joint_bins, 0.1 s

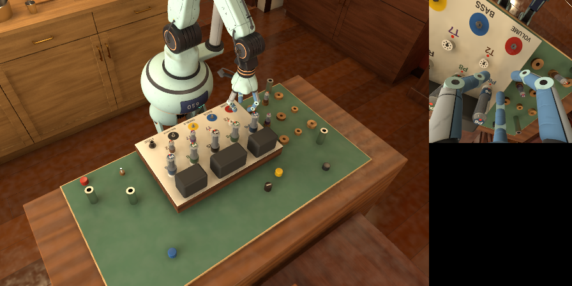R joints -5 1 125 -1 46 -84, 340 27 141, 0 -1 -100, 1 100 -1, 44, tips 0 -30 147, 26 15 147, -26 15 147. Torso joints 269. Base. Camera 1014 -583 999, -52 38 -77, 57 82 3

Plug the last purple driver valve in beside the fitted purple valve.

118 136 121 126 128 128 78 128 128 128 128 128 128 128 128 128 128 128 128 128
